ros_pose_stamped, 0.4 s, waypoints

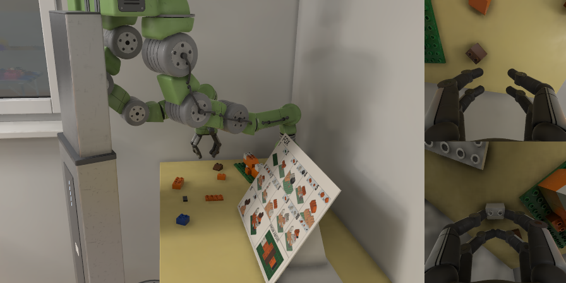R 628 -74 23, 12 8 -99, -57 82 0, 25, tips 19 -20 146, 18 21 146, -18 5 140, -18 -5 140. L 412 193 59, 0 1 -100, -97 24 1, 42, tips 18 29 146, 18 -29 146, -18 -28 146, -18 29 146. Base. Camera -350 -1169 654, 48 82 -33, 87 -50 1
right_pose: {position: {x: 0.6283, y: -0.0737, z: 0.0234}, orientation: {x: -0.296, y: 0.953, z: 0.021, w: 0.068}}
right_gripper: {position: 0.0247}
right_thumb: {thumb_x: 0.0191, thumb_y: -0.0198, thumb_z: 0.1458}
right_index: {index_x: 0.0184, index_y: 0.0209, index_z: 0.1460}
right_middle: {middle_x: -0.0184, middle_y: 0.0049, middle_z: 0.1403}
right_ring: {ring_x: -0.0184, ring_y: -0.0049, ring_z: 0.1404}
left_pose: {position: {x: 0.4117, y: 0.1934, z: 0.0591}, orientation: {x: -0.616, y: 0.788, z: 0.004, w: 0.001}}
left_gripper: {position: 0.0422}
left_thumb: {thumb_x: 0.0185, thumb_y: 0.0291, thumb_z: 0.1465}
left_index: {index_x: 0.0184, index_y: -0.0291, index_z: 0.1465}
left_middle: {middle_x: -0.0184, middle_y: -0.0283, middle_z: 0.1461}
left_ring: {ring_x: -0.0184, ring_y: 0.0291, ring_z: 0.1461}
base: {forward: 0.0000, left: 0.0000, turn_left: 0.000}

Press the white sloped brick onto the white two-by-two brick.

right_pose: {position: {x: 0.6286, y: -0.0736, z: 0.0255}, orientation: {x: -0.296, y: 0.953, z: 0.021, w: 0.068}}
right_gripper: {position: 0.0099}
right_thumb: {thumb_x: 0.0180, thumb_y: 0.0119, thumb_z: 0.1300}
right_index: {index_x: 0.0184, index_y: -0.0232, index_z: 0.1210}
right_middle: {middle_x: -0.0184, middle_y: -0.0200, middle_z: 0.1243}
right_ring: {ring_x: -0.0184, ring_y: 0.0200, ring_z: 0.1244}
left_pose: {position: {x: 0.4117, y: 0.1933, z: 0.0591}, orientation: {x: -0.616, y: 0.788, z: 0.004, w: 0.001}}
left_gripper: {position: 0.0417}
left_thumb: {thumb_x: 0.0185, thumb_y: 0.0288, thumb_z: 0.1460}
left_index: {index_x: 0.0184, index_y: -0.0295, index_z: 0.1464}
left_middle: {middle_x: -0.0184, middle_y: -0.0289, middle_z: 0.1459}
left_ring: {ring_x: -0.0184, ring_y: 0.0292, ring_z: 0.1461}
base: {forward: 0.0001, left: 0.0000, turn_left: 0.000}
